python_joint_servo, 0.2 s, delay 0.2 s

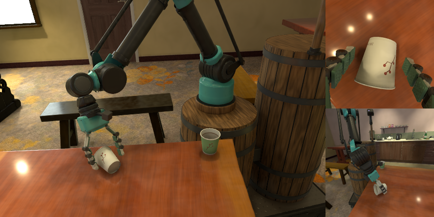R joints -25 34 133 23 92 84, 739 319 41, -20 34 -92, 85 52 1, 86. Camera 665 984 560, -16 -87 -47, -98 21 -5
arm.servo_j([-0.438, 0.600, 2.325, 0.404, 1.605, 1.466])
arm.gripper.move(0.086)

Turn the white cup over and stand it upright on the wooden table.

arm.servo_j([-0.349, 0.673, 2.385, 0.654, 1.686, 1.421])
arm.gripper.move(0.052)
